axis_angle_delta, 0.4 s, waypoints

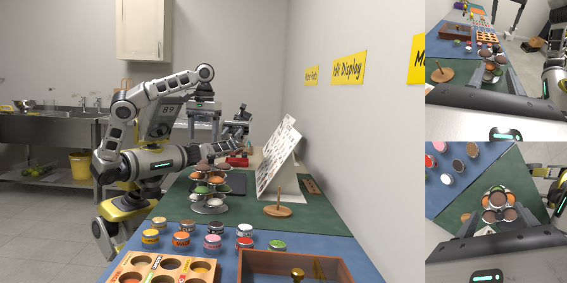R 404 -59 267, 0 0 -100, -97 -23 0, 80. L 320 177 238, 35 -89 -27, -93 -37 0, 45. Base. Camera 1157 -810 441, -68 72 -17, 72 69 4

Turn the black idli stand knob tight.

done
